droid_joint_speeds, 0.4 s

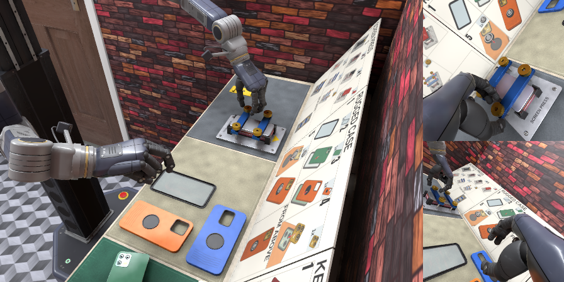R joints 55 -6 -33 116 57 -77 -61, 437 -139 143, 39 35 -85, 63 57 53, 37, tips 15 20 125, 24 73 125, 6 73 125, -10 40 66, -21 39 59. L joints 72 69 -105 96 63 -42 6, 497 266 66, 0 0 -100, -91 42 0, 35, tips 15 -22 124, 24 -72 126, 6 -72 125, -10 -41 65, -22 -39 59. Torso joints 609. Base. Camera 755 -508 635, -34 67 -66, 91 42 -3

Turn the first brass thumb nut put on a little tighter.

[0.00, 0.01, 0.00, 0.00, 0.00, 0.00, 0.01, 0.61, 0.000, 0.000, 0.000, 0.000, 0.000, 0.000, 0.000, 0.000, 0.000, 0.000, 0.000, 0.000, 0.000, 0.000, 0.000, -0.10, -0.49, 0.20, 0.29, -1.45, -0.90, 1.85, 0.63, 0.000, 0.000, 0.000, 0.000, 0.000, 0.000, 0.000, 0.000, 0.000, 0.000, 0.000, 0.000, 0.000, 0.000, 0.000, -0.001, 0.000, 0.000, 0.000]
